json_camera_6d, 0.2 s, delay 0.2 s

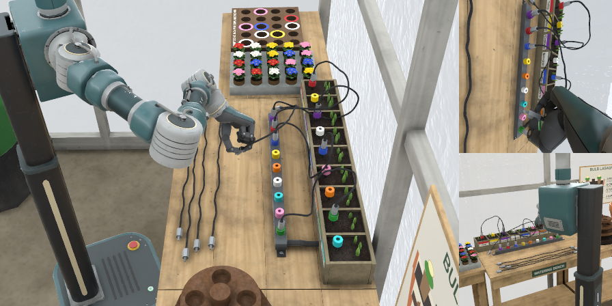R 35 3 1531, 19 98 1, 82 -16 54, 3, tips 18 34 106, 18 58 108, 6 45 63, -10 44 55, -22 42 50. Base. Camera 1192, -3 -74 -67
{"arm": {"position": [0.035, 0.003, 1.531], "rotation": [-0.536, 0.090, 0.839, 0.823, -0.163, 0.543], "gripper": 0.003, "thumb": [0.018, 0.034, 0.106], "index": [0.018, 0.058, 0.108], "middle": [0.006, 0.045, 0.063], "ring": [-0.010, 0.044, 0.055], "little": [-0.022, 0.042, 0.050]}, "base": [0.000, 0.000, 0.000]}

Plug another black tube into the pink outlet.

{"arm": {"position": [0.064, 0.069, 1.501], "rotation": [-0.451, 0.184, 0.873, 0.874, -0.105, 0.473], "gripper": 0.000, "thumb": [0.019, 0.045, 0.100], "index": [0.021, 0.047, 0.102], "middle": [0.006, 0.045, 0.063], "ring": [-0.010, 0.044, 0.055], "little": [-0.021, 0.042, 0.051]}, "base": [0.000, 0.000, 0.000]}
